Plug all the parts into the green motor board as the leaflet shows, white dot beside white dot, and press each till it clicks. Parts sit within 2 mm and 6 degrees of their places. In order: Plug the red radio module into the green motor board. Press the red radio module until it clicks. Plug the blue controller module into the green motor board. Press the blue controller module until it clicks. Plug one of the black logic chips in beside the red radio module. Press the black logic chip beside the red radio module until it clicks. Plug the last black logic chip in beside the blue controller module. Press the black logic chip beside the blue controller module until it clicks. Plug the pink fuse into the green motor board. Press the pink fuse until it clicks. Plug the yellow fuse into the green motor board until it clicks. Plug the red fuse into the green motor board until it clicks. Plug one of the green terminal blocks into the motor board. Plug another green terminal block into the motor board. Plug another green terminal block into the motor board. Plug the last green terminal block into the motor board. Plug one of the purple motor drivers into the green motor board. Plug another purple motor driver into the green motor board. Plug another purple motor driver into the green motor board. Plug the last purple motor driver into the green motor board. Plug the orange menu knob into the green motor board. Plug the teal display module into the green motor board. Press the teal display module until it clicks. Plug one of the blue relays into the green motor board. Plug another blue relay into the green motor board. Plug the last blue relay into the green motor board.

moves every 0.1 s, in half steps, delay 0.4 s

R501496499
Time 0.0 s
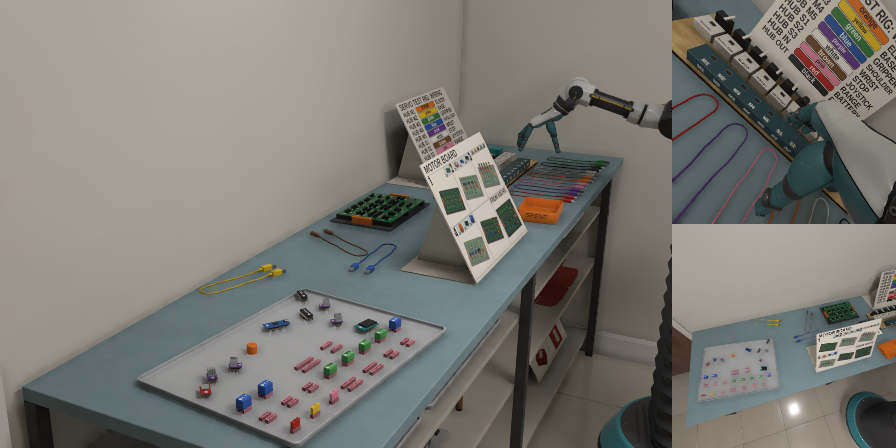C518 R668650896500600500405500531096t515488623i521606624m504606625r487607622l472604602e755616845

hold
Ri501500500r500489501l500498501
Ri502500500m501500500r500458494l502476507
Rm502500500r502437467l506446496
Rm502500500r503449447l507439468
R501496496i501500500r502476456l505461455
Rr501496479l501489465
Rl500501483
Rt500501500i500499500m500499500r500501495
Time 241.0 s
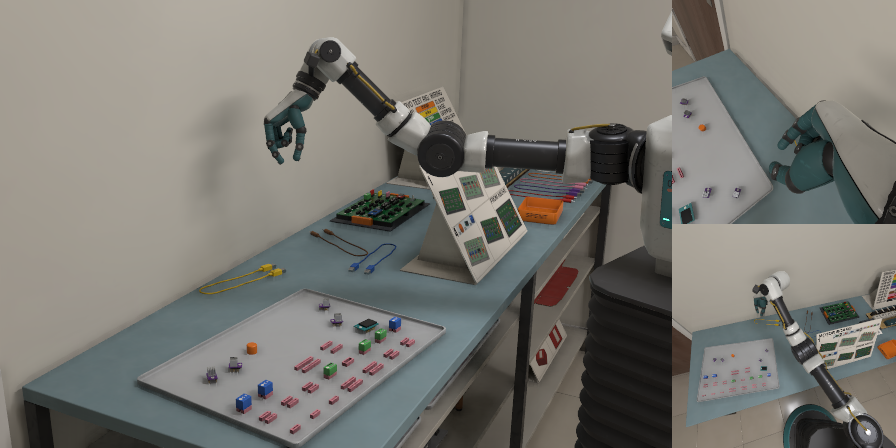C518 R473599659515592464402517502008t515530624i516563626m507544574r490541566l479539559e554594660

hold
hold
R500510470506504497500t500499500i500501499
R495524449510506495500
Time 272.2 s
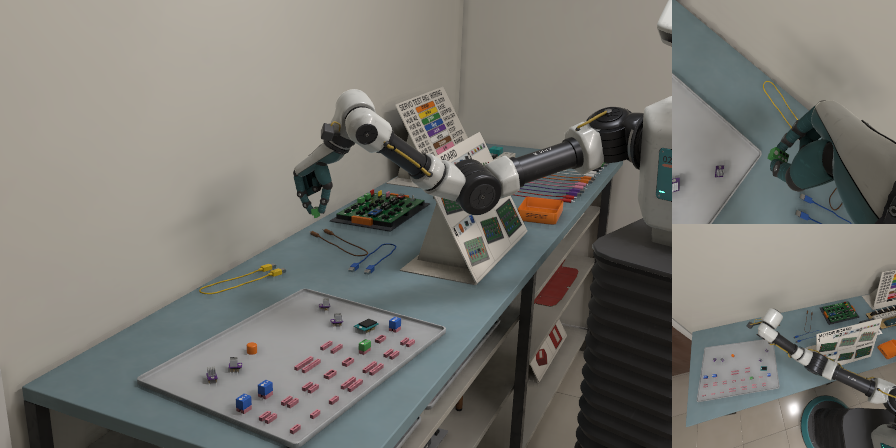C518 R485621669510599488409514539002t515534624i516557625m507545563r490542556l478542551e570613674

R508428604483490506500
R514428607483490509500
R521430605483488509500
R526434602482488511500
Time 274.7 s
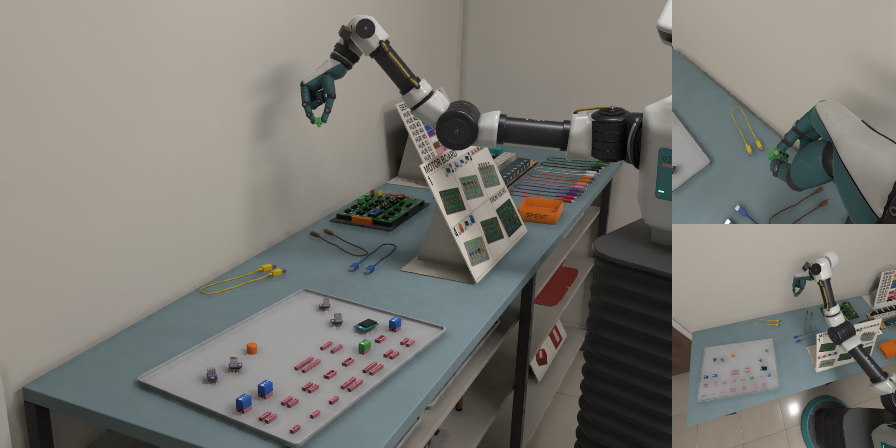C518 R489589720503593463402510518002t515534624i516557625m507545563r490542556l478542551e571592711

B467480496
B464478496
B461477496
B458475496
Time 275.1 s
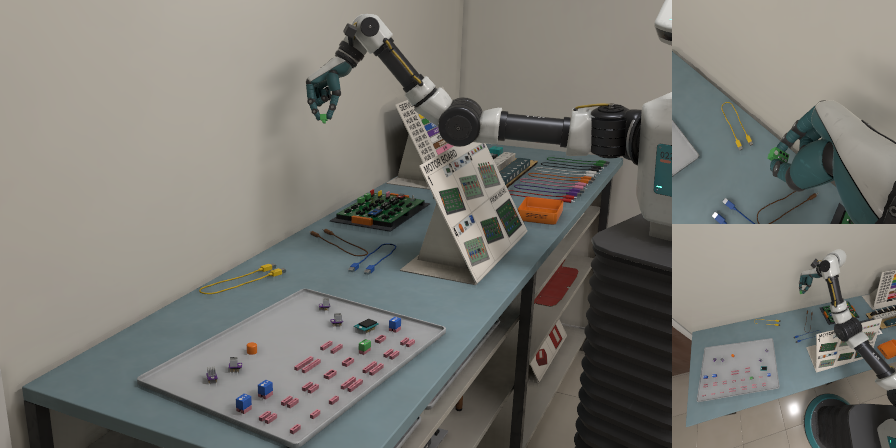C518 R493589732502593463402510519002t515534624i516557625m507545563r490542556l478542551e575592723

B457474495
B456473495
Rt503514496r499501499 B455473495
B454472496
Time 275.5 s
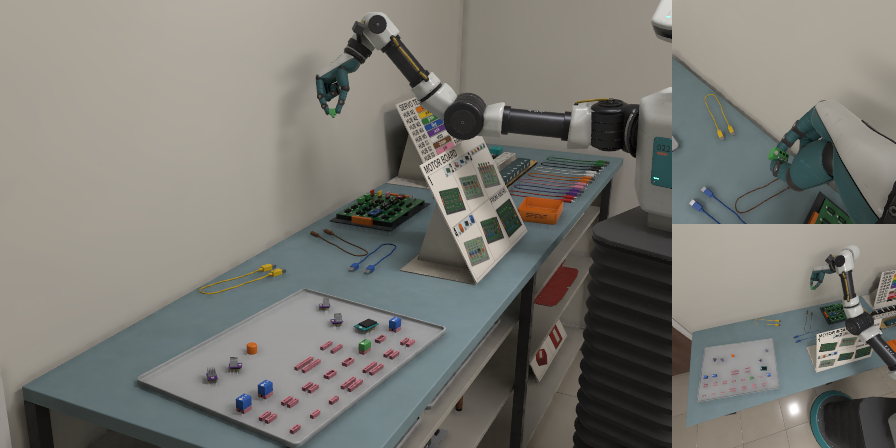C518 R499589752502593463403510520002t515534624i516557625m507545563r490542556l478542551e581592742

B456474496
B457474495
B459475495
B461477496
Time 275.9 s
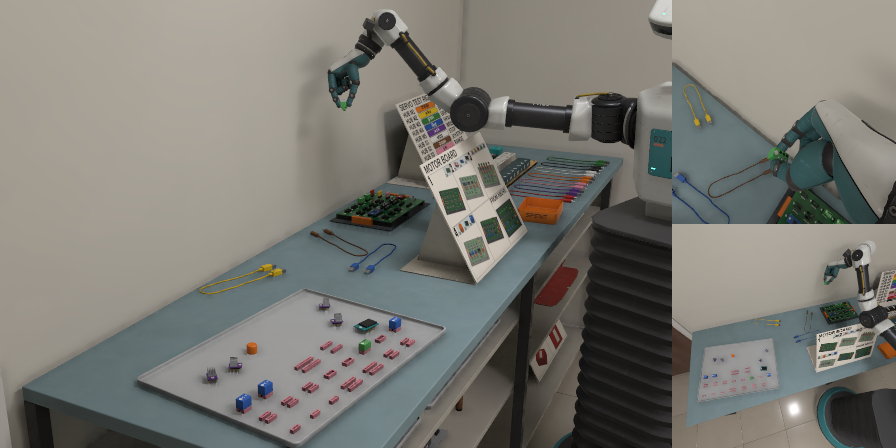C518 R507589775501593463403510521002t516534624i516558625m507545563r490543556l478542551e588592764

B465479497
B469481497
B472483497
B476486497
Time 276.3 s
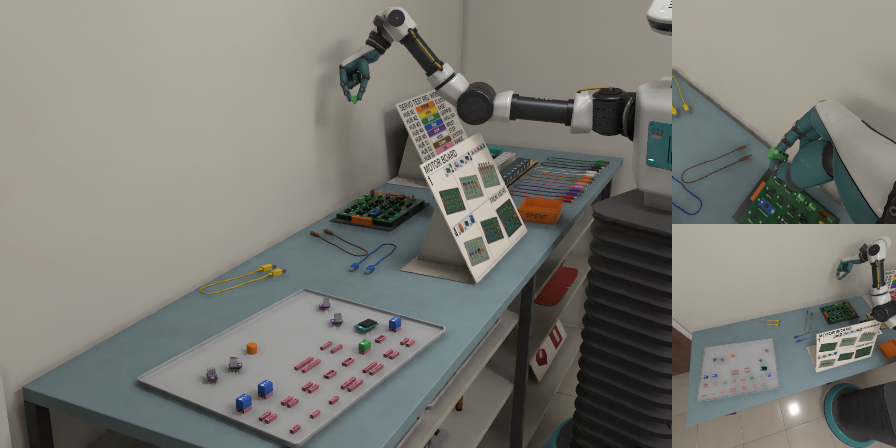C518 R514589797501593463403510523002t516534624i516558626m507545563r490543556l478542551e595592785

B481488498
B486491499
B492495499
R503498494500500500500 B496498499
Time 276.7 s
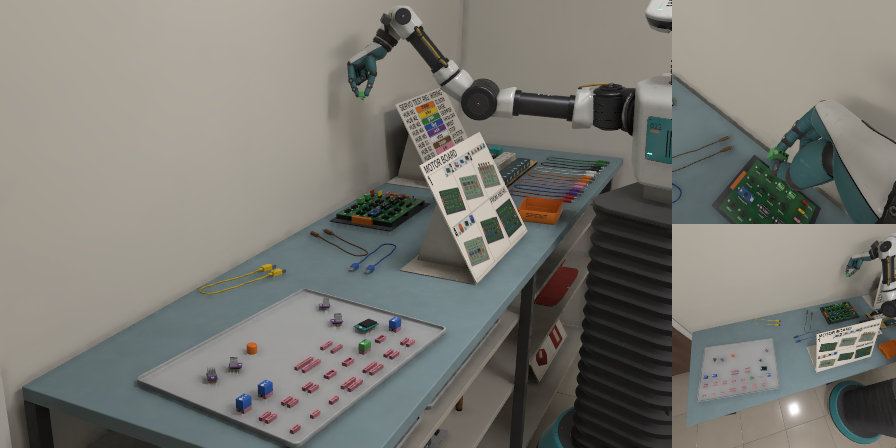C518 R520589813500593463403510524002t516534624i516558626m507545563r490543556l478542551e601592799

hold
hold
hold
hold
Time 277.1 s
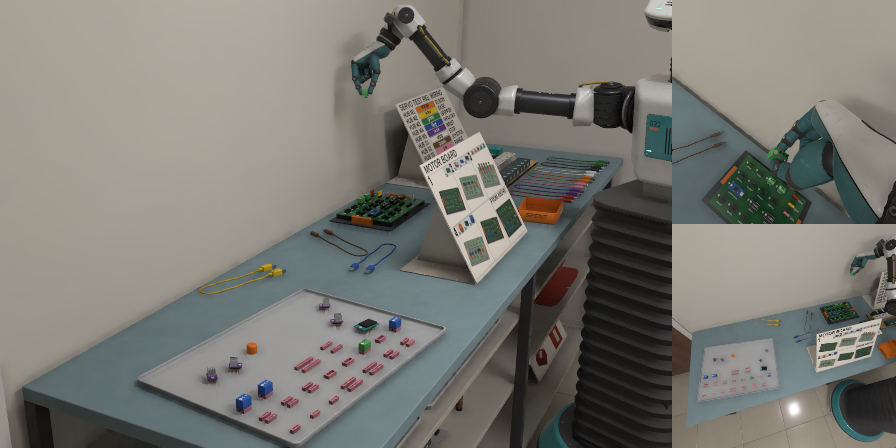C518 R522589817500593463403510524002t516534624i516558626m507545563r490543556l478542551e602592804

Rt501513496
hold
hold
R512520516503502497500
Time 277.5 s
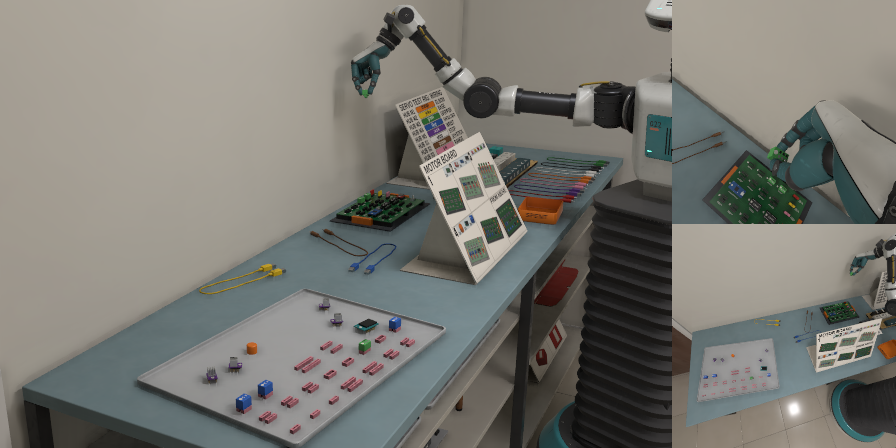C518 R521589817501593463403510524002t516534624i516558626m507545563r490543556l478542551e602592804

R518544530508506494500
R526562537518512492500
R527566524526516492500
R517574502532518491500
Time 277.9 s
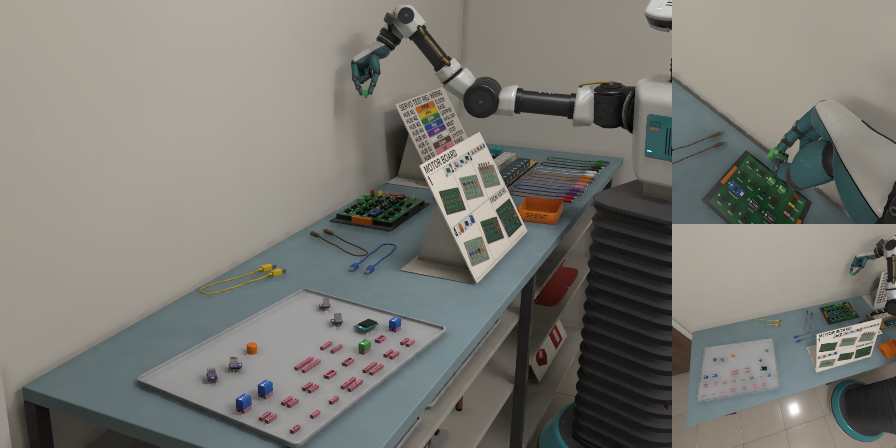C518 R522590818501593463404510524002t516534624i516558626m507545563r490543556l478542551e603593805

R502586483535520494500
R484600470531520498500
R474610469524518503500
R470616473517514505500
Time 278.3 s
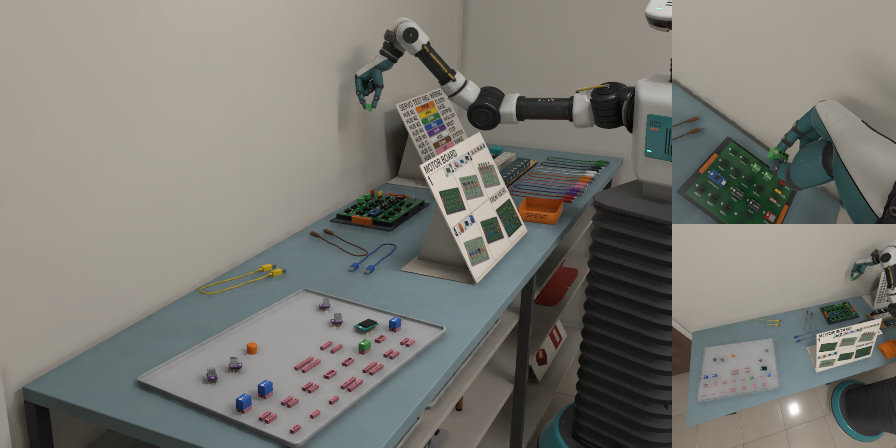C518 R525606823504598481408511537002t516534624i516558626m507545563r490543556l478542551e610604818

R471618479512510505500
R474620484509506505500
R480620487506504505500
R485616489504504504500
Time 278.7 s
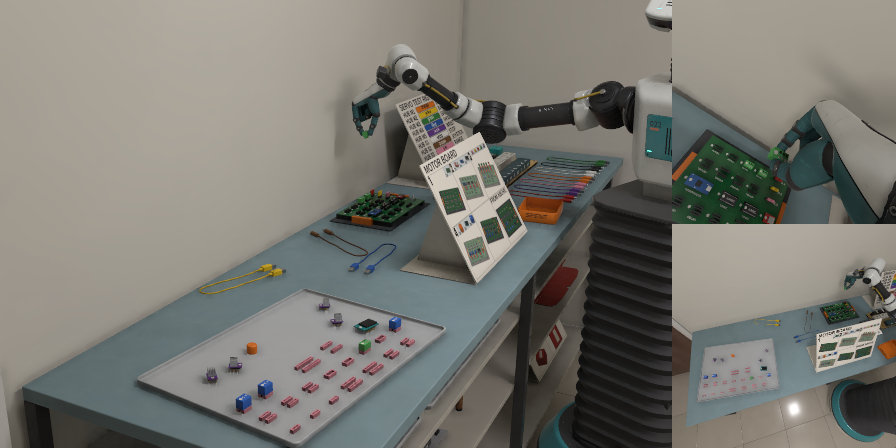C518 R520627818501600496412503548002t516534624i516558626m507545563r490543556l478542551e612615818

R491608492
R496588496
R501566499
R503536500500500503500
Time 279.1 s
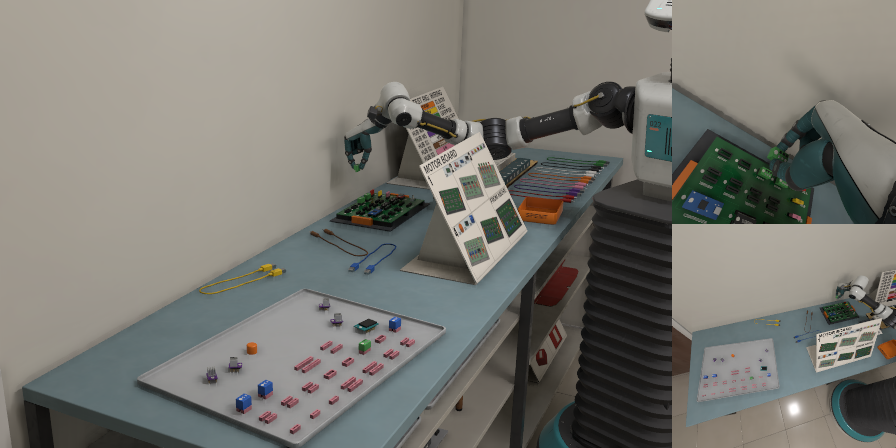C518 R515650816498600499414499551002t516534624i516558626m507545563r490543556l478542551e615626814

hold
hold
hold
hold
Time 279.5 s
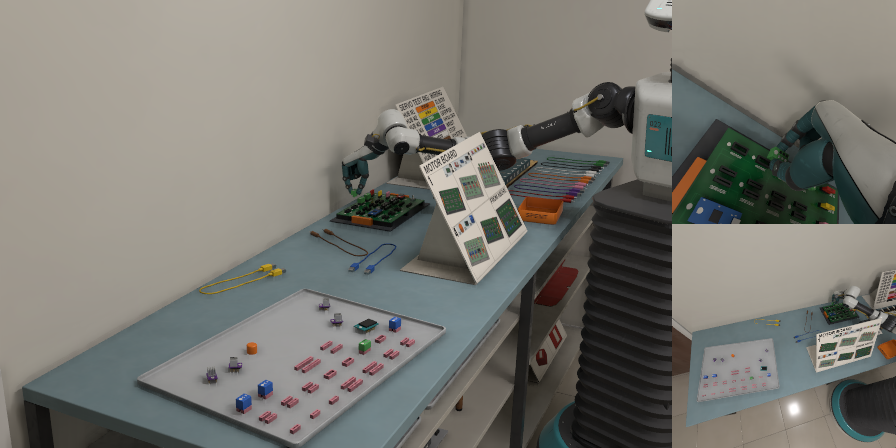C518 R515663816498600500414498551002t516534624i516558626m507545563r490543556l478542551e617631812

hold
R503496500
R503494500
hold
R503494500
Rt500513496
hold
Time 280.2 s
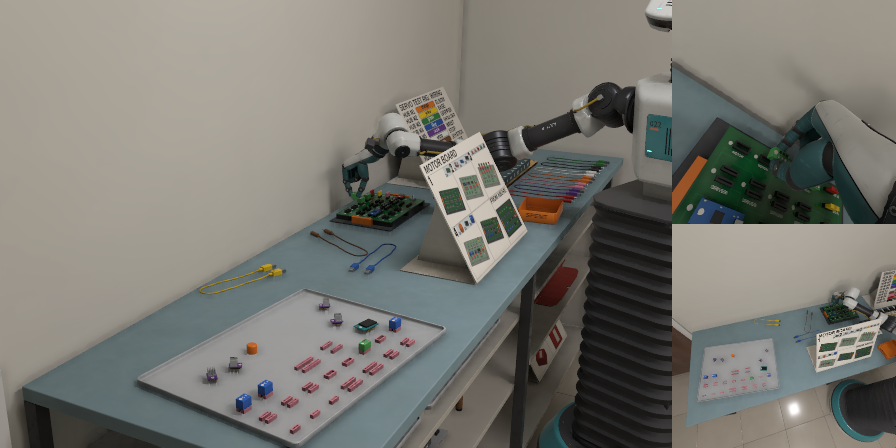C518 R514663816497600500414498551002t516534624i516558626m507545563r490543556l478542551e617632812

R503500500
R504508501500498500500
R504516501500496500500
R504516501
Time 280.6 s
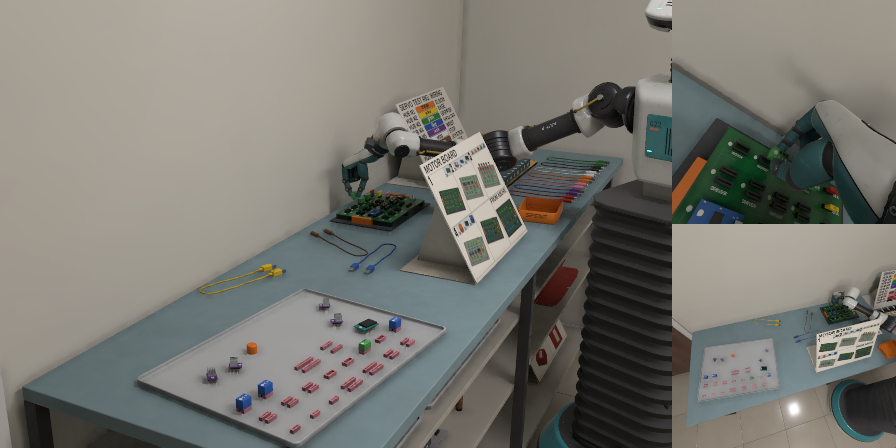C518 R514662816497600500414498551002t515534624i516558626m507545563r490543556l478542551e617632812

R503512500
R504508498499498501500
R504504498
R504502501
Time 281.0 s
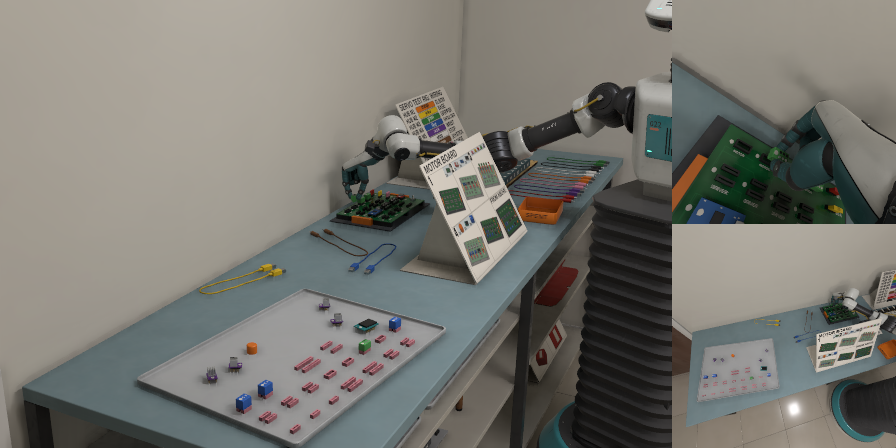C518 R514666816498600500413498549002t515534624i516558626m507545563r490543556l478542551e617632812

R503502500
R503502500
R503500500
hold
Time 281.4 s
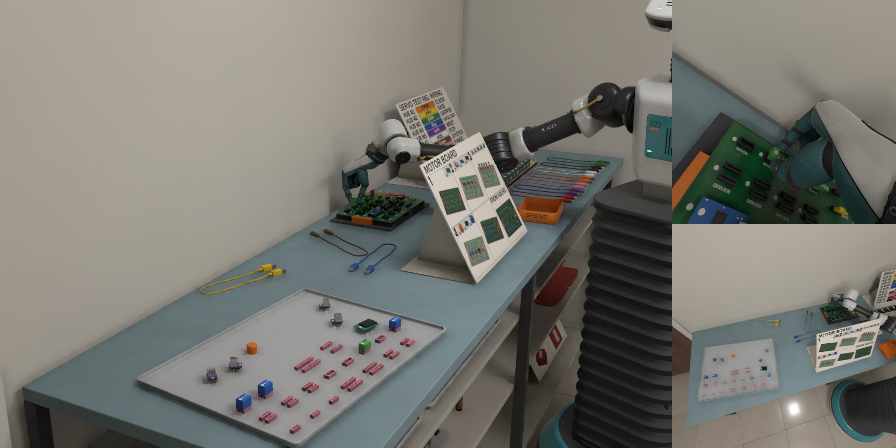C518 R514667816497600499413498549002t515534624i516558626m507545563r490543556l478542551e618633813

hold
hold
R503500500
R503502500
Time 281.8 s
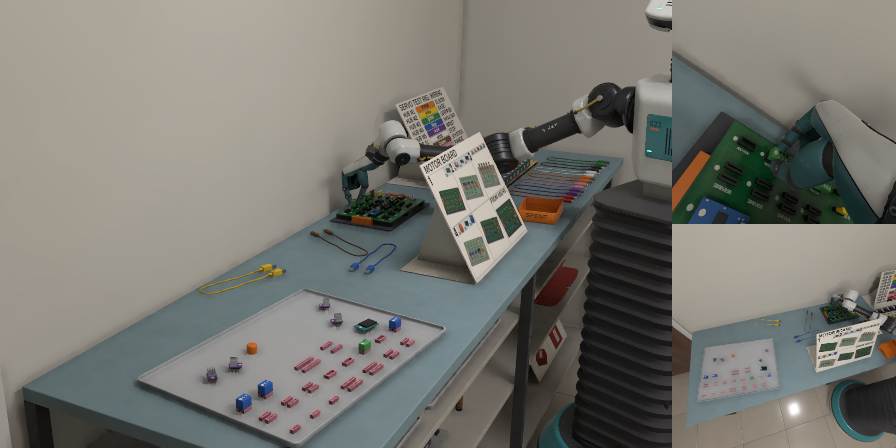C518 R514668816497600499413498549002t515534624i516558626m507545563r490543556l478542551e618633813

R504504498
R503502500500500500500
R503506500
R503506500
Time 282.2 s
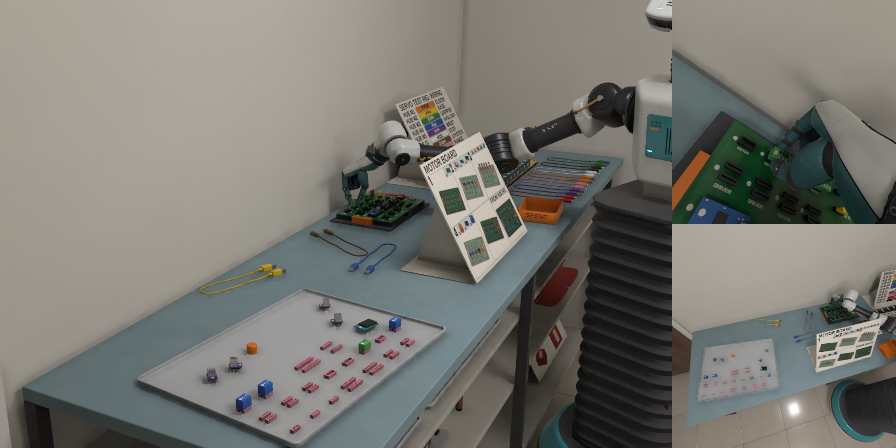C518 R514669816497600499413498549002t515534624i516557625m507545563r490543556l478542551e618633812

hold
hold
R503502500t501507498i501493498
R503500500t500501500i500500501
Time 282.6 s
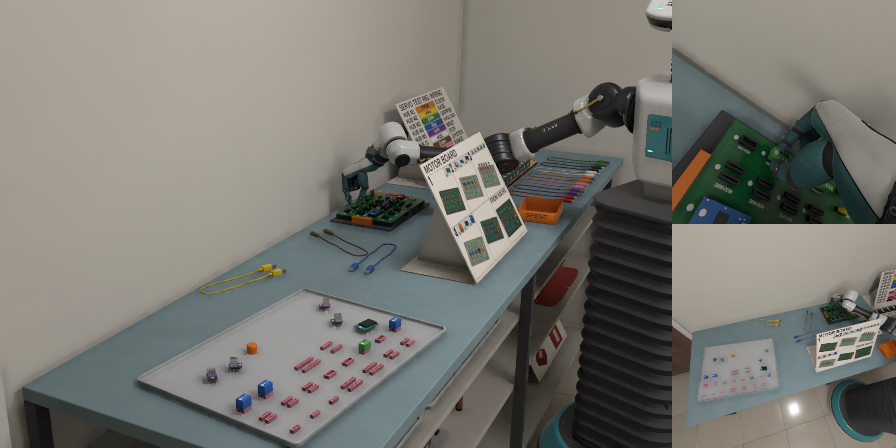C518 R514669816497600499413498549002t515534624i516557625m507545563r490543556l478542551e618634812

Rt500498500i500502500
R504498498t500496500i500504500
R504492498
R504480498
R504470501t500501500i499503500m500500502r500499502l500499503
R504460501t500501500m500499507r500498506
R506450500m500499505r500499504l501498506
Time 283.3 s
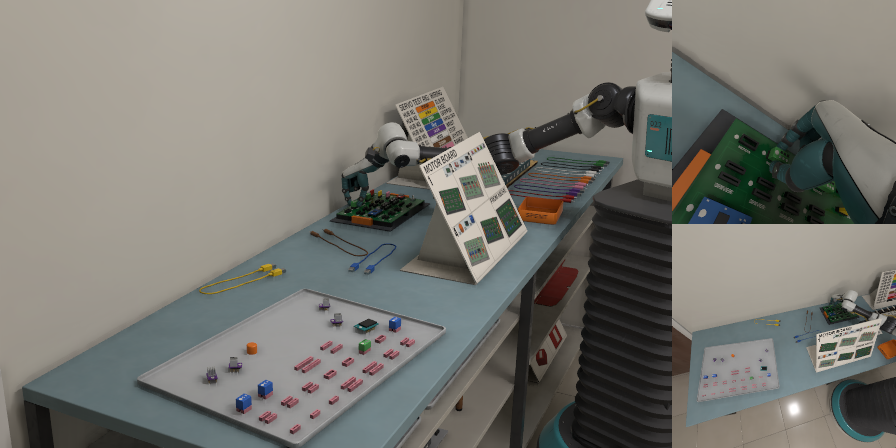C518 R514670816498600499413499549007t515530624i516560626m507545562r490543556l478542551e618634812

R504438498m500499507r501497504
R506418500m499500505r500498504l500500503
R509400502m499500505l500500502
R513386504497500500500r500500502l500500502
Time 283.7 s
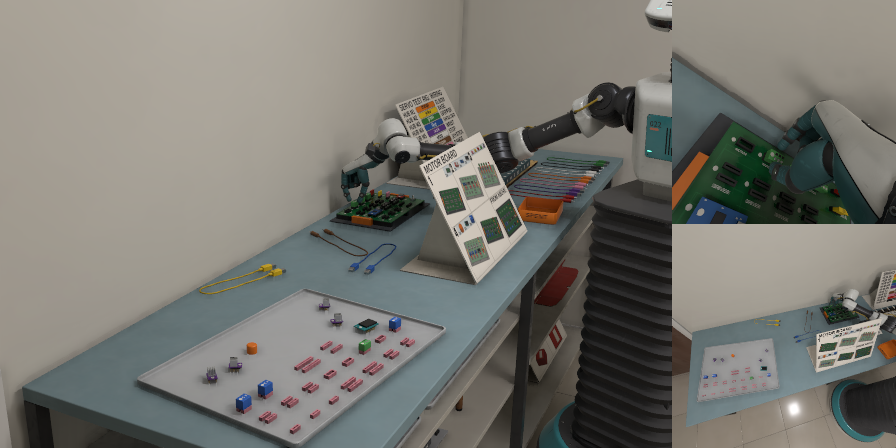C518 R514663816497600499413498549009t515530624i515564626m507544568r490541560l478540555e617631813

R519378506496500499500m500500502r500500502
R522378509494500497500r500501501
R525378512493500499500r500501501
R528380517490500499500r500501501
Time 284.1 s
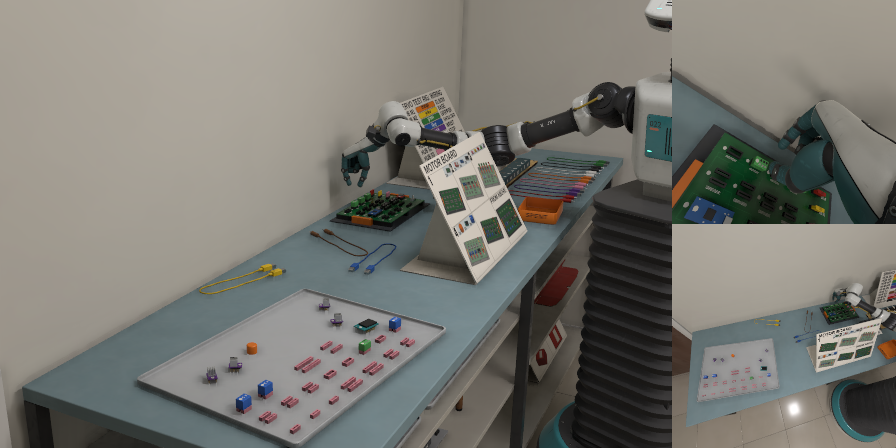C518 R515647816497600499413498549008t515530624i515564626m506543573r490539564l478540559e615625816

R532380521487498499500
R534382525483498501500
R532386527477498501500
R527396527472494501500
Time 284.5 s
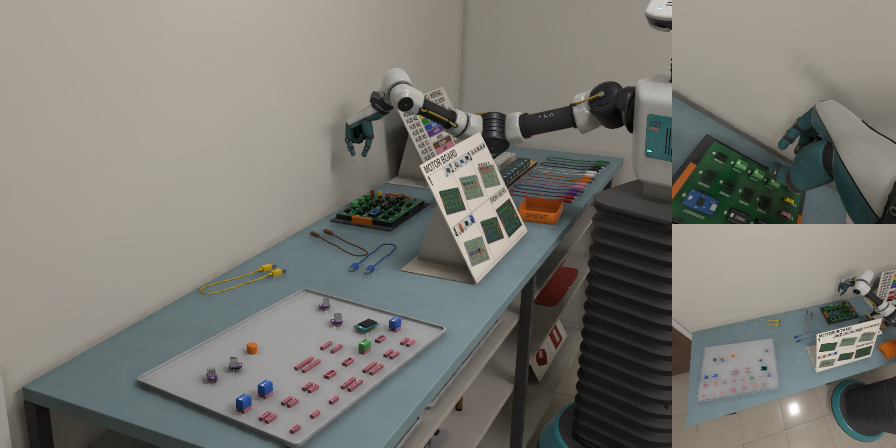C518 R518627818498600495413501549008t515530624i515564626m506543574r490540565l478539559e612616817

R518410519466490502500
R497438492465486500500
R480460463467484500500
R469482436480482498500
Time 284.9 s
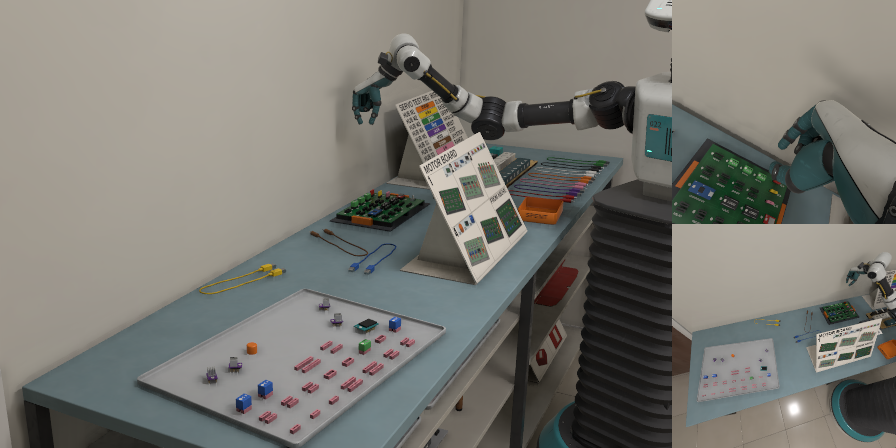C518 R524605822498598483412506547008t515530624i515564626m506543574r490540566l478539559e610605817

R473490435490484499500
R485496454
R496496480
hold
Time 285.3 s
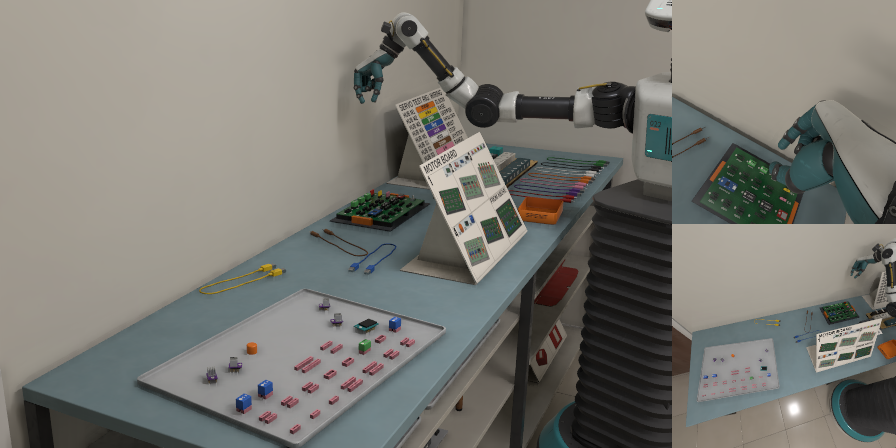C518 R521594818501592460408516535008t515530624i515564626m506543574r490540566l478539559e603595805

hold
hold
hold
hold
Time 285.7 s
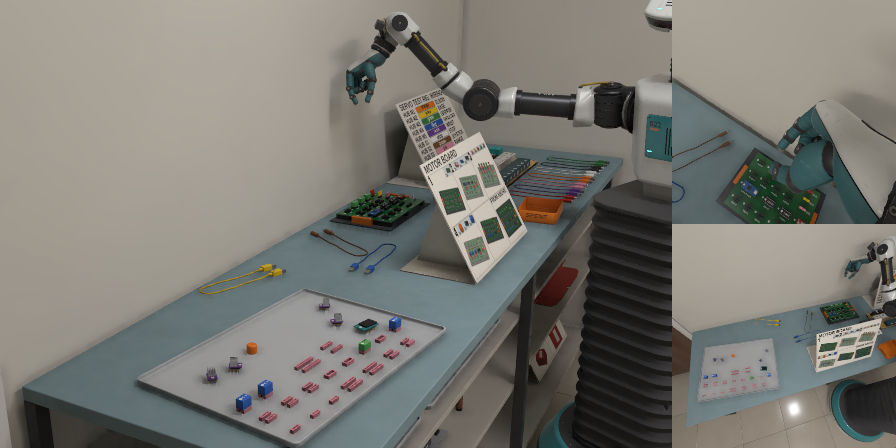C518 R519594811503591459406517530008t515530624i515564626m506543574r490540566l478539559e601593800

R507498498
R507500498
hold
hold
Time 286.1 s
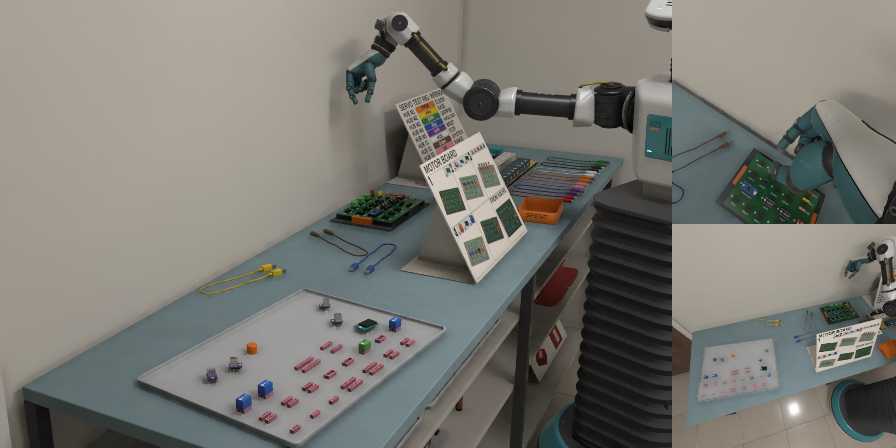C518 R518594812503591459406517531008t515530624i515564626m506543574r490540566l478539559e601593800

R506496500
hold
B501501500
B506503501
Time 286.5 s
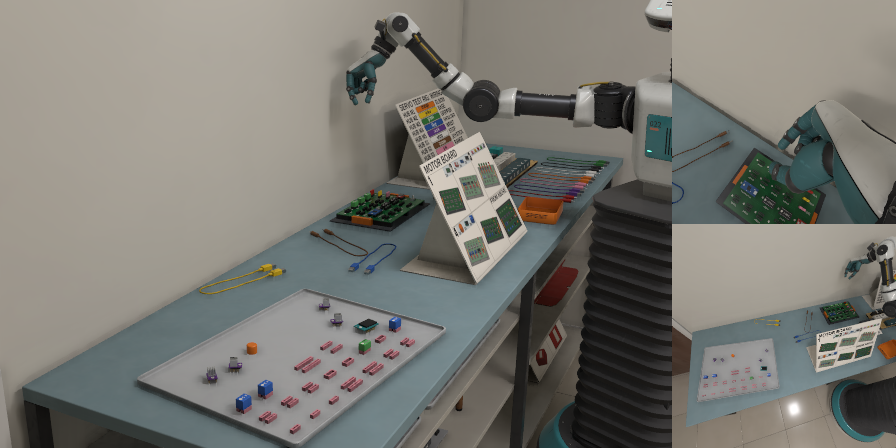C518 R519595811503591459406517531008t515530624i515564626m506543574r490540566l478539559e601594801

B513507503
B520511504
B526515505
B532519506
B537522508
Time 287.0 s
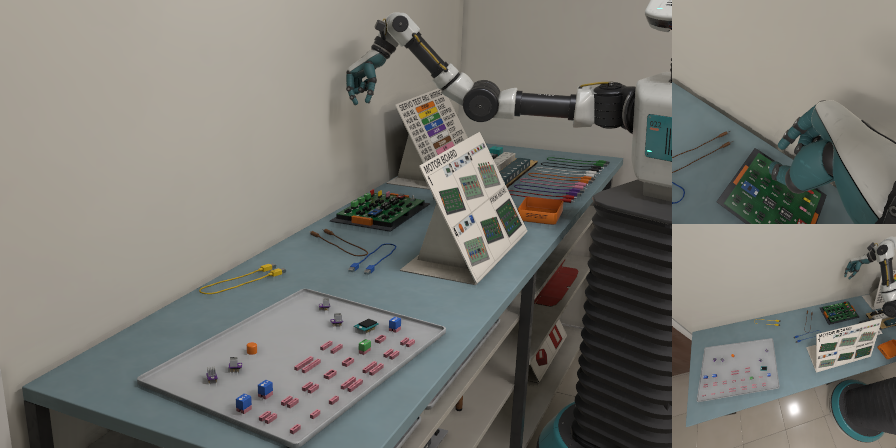C518 R518594809503591459406517530008t515530624i515564626m506543574r490540566l478539559e600593798

B542524509
B546527510
B549529510
B551530510
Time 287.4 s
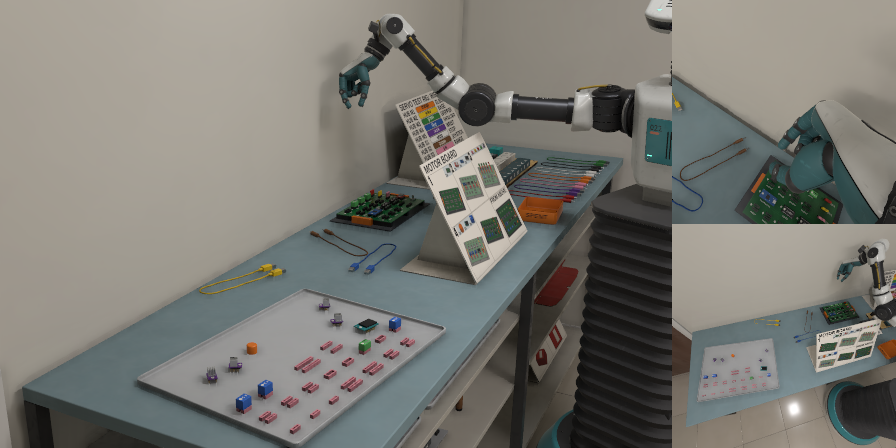C518 R511594791504591459406517529008t515530624i515564626m506543574r490540566l478539559e594594782

B552530510
B551530511
B550529511
B548528510
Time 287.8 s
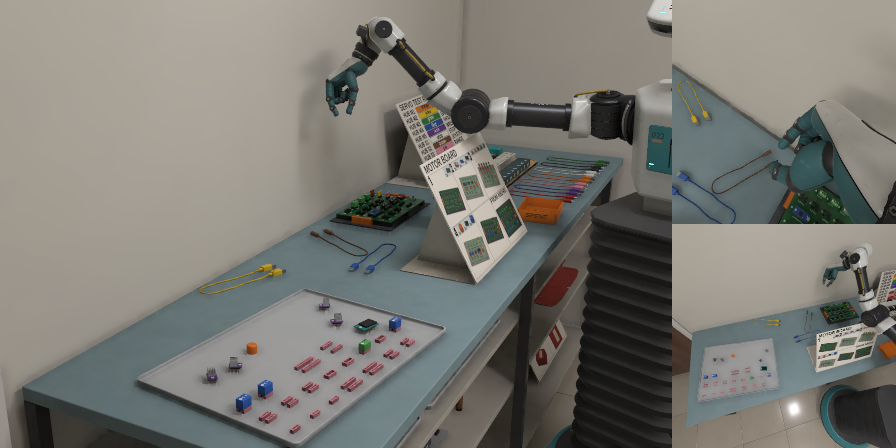C518 R502594764505591459405517526008t515530624i515564626m506543574r490540566l478539559e585594757

B546527509
B542524509
B538522508
B532519507
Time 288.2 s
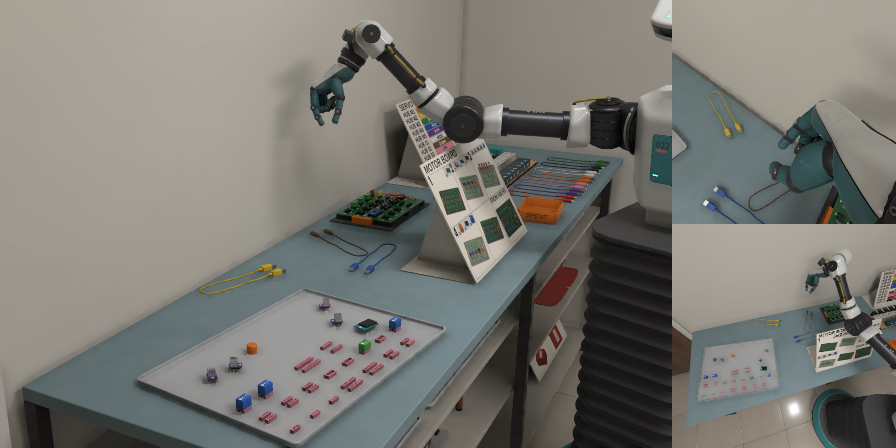C518 R493595734506591459404517523008t515530624i515564626m506543574r490540566l478539559e576593730

B526515505
B520511504
B513508502
B506504501
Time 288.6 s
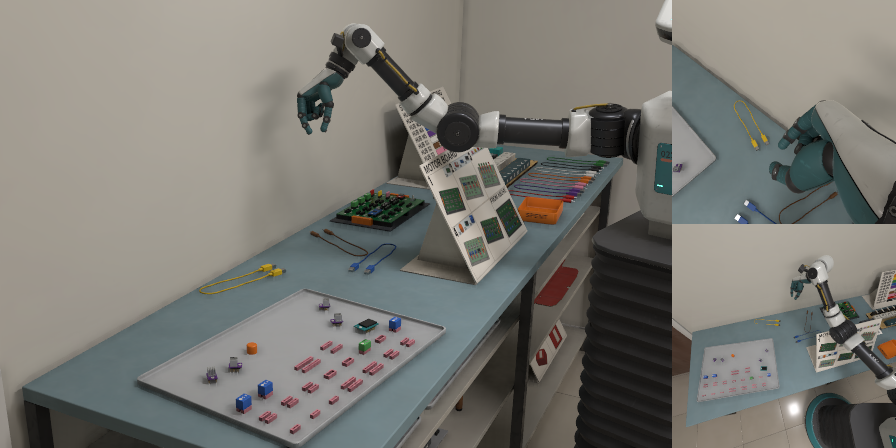C518 R487595712507591460404517521008t515530624i515564626m506543574r490540566l478539559e570593710

hold
hold
hold
hold
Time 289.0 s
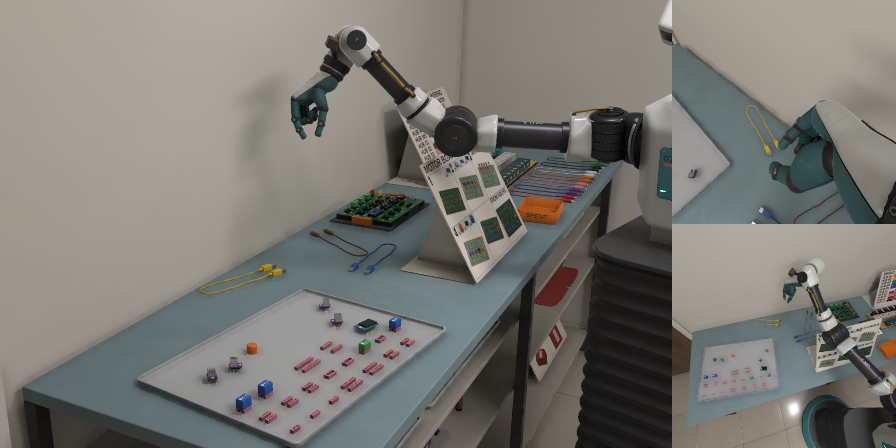C518 R485595703508591460404517520008t515530624i515564626m506543574r490540566l478539559e568593702

hold
hold
hold
hold
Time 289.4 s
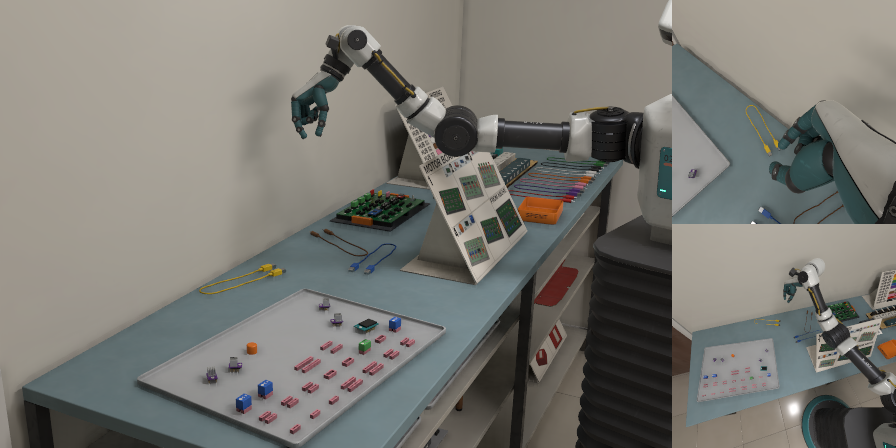C518 R485595704508591459404517520008t515530624i515564626m506543574r490540566l478539559e568593702

R501508472504504498500t500499500
R496522442511506497500
R493538407515510495500
R492546396517512496500
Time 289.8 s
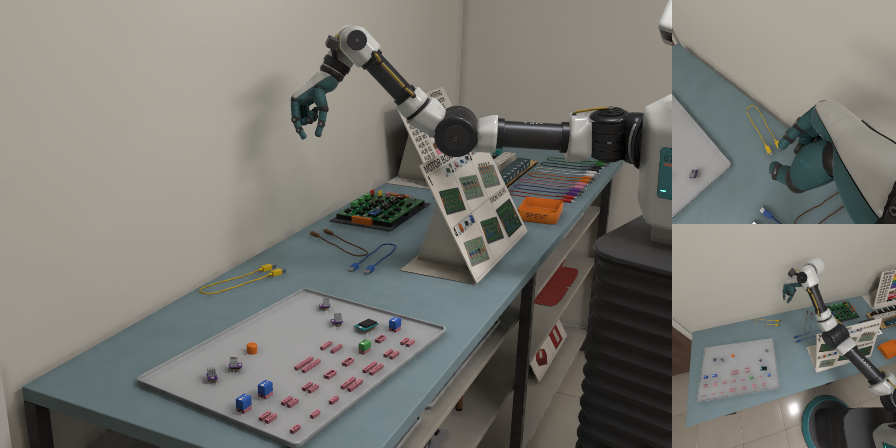C518 R485595704508591459404517520008t515530624i515564626m506543574r490540566l478539559e568593702

R497554387517514496500
R502558388515514498500
R507560391513514501500
R509560392511512502500
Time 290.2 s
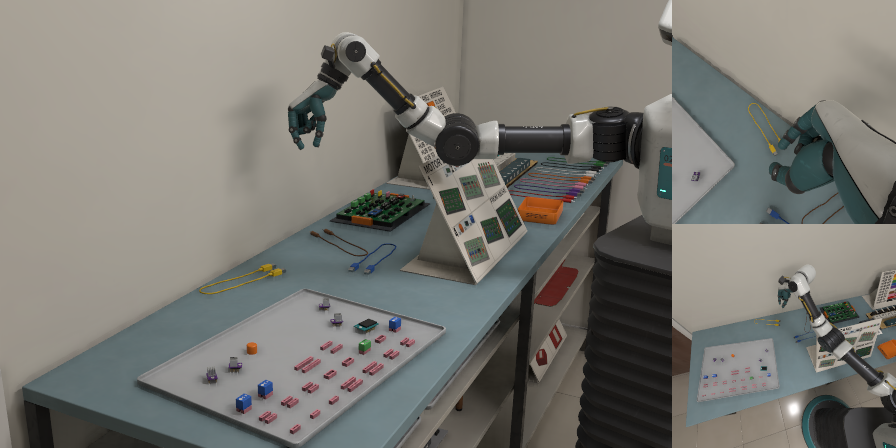C518 R483601690508594467405517527009t515529624i515564626m506543574r490540566l478539559e567599692

R515562392510512504500
R519562393509512505500
R526566397506512505500
R530566398505510507500
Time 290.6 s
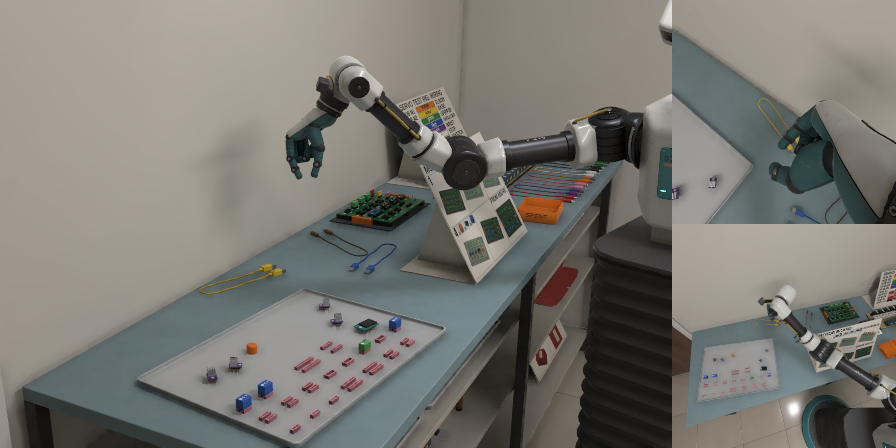C518 R483615666505597476409514538009t515529624i515564626m506543574r490540566l478539559e569609679

R535568399503510508500
R539566400502510510500
R545568403500510508500
R549568404498510509500
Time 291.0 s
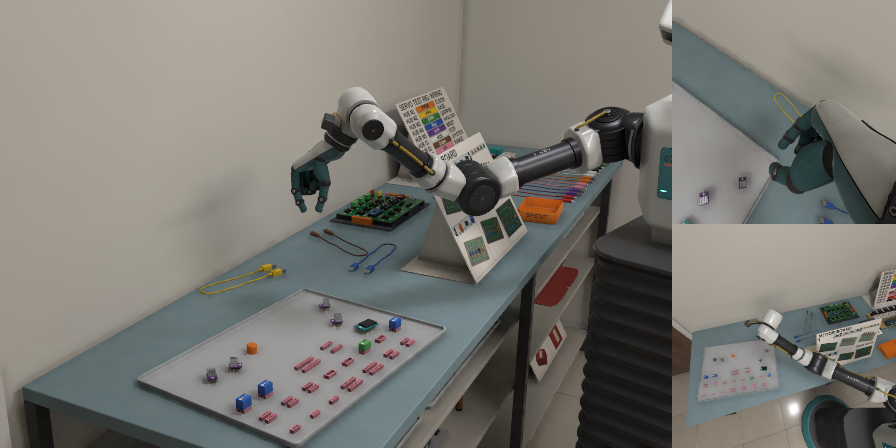C518 R486626649500598479411510545009t515529624i515564626m506543574r490540566l478539559e574620666

R552568407496510510500
R558566409493510510500
R561566412493510510500
R565568416491508510500
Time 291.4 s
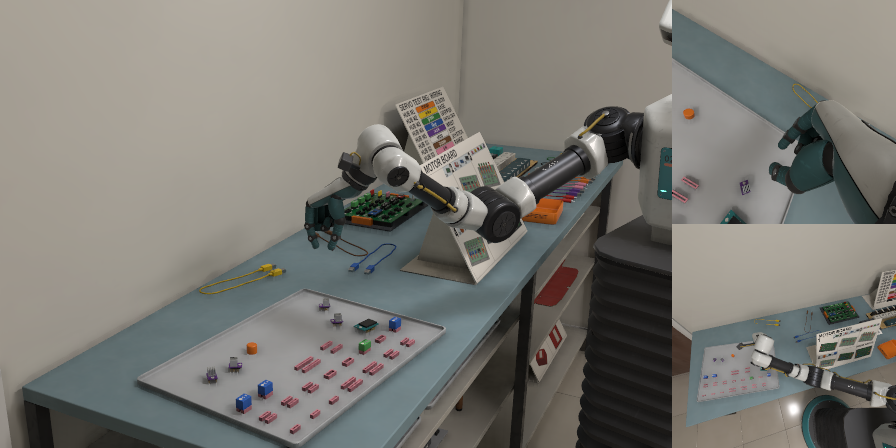C518 R495641628492598480414504551009t515529624i515564626m506543574r490540566l478539559e583631656

R561568423491508510500
R558566433492506509500
R544558451493504507500
R528546472496502504500
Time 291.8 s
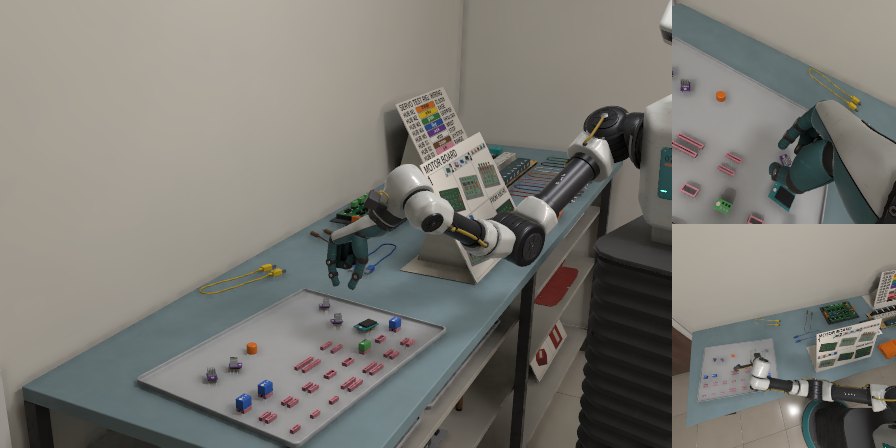C518 R504653613485596477417501556009t515529624i515564626m506543574r490540566l478539559e595642647

R514526488
R507510495
hold
hold
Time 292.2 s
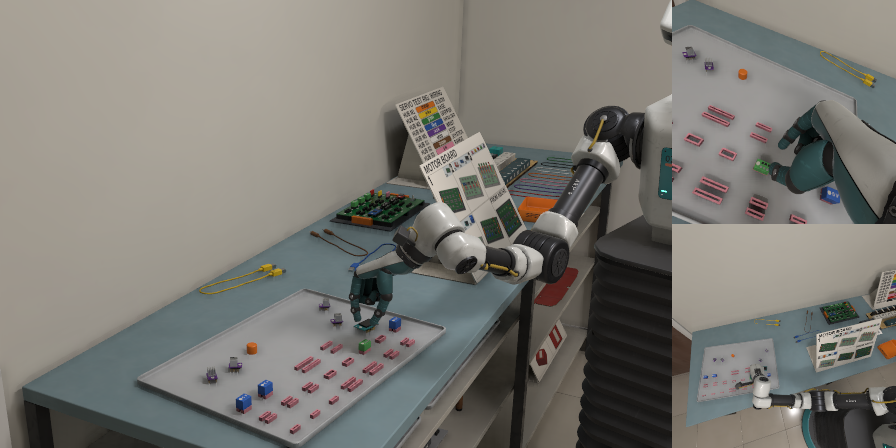C518 R512665603479594473419499559009t515529624i515564626m506543574r490540566l478539559e605649644

hold
hold
hold
R500494503
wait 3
R500510494
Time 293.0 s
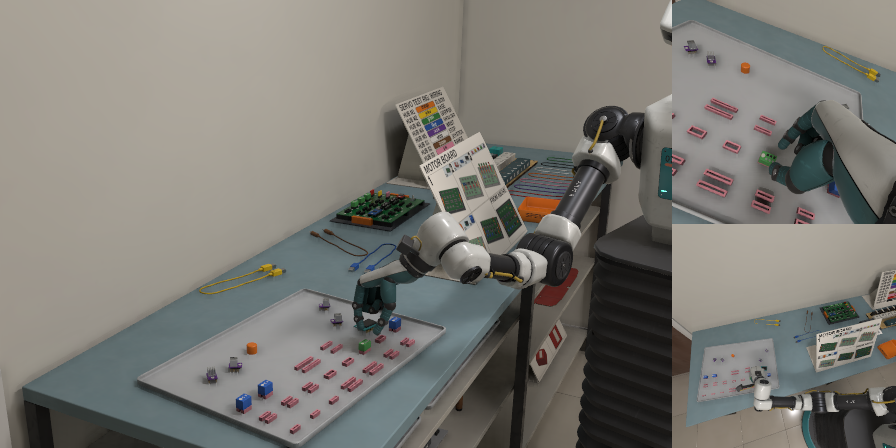C518 R513666603480594473419499559009t515529624i515564626m506543574r490540566l478539559e606649644

R497524489499502499500
R495532487
R495524490
R498516493
R501508496
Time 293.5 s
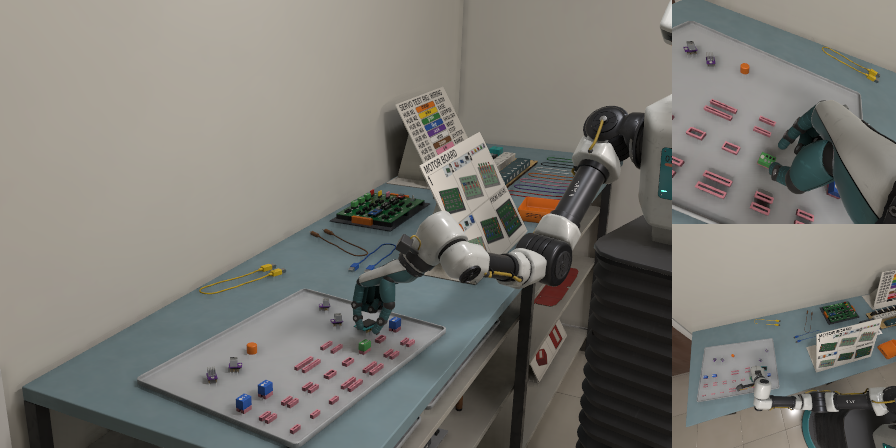C518 R512667602480594473419499559009t515529624i515564626m506543574r490540566l478539559e605649644

R501502499
hold
hold
R503496500
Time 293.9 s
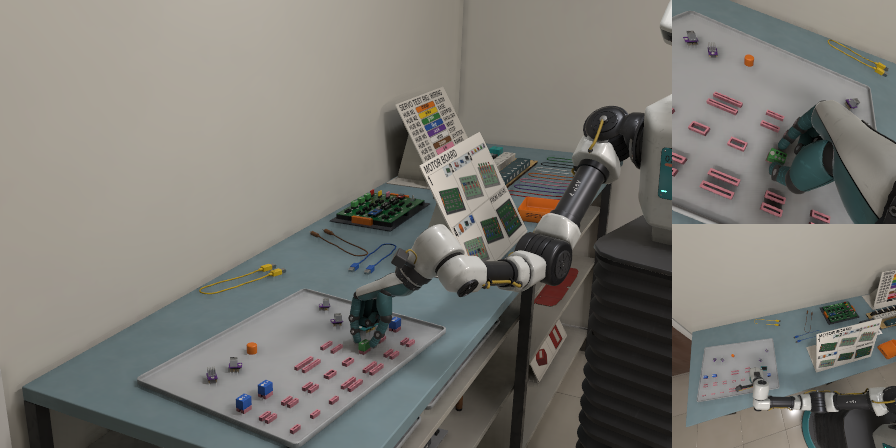C518 R511673600480594472419500559009t515529624i515564626m506543574r490540566l478539559e605648643

hold
Rt500505500i501493499
hold
Ri501494500
Rt501500500i500499500
Rt501505498i501495498m500500499r500500499l501500499
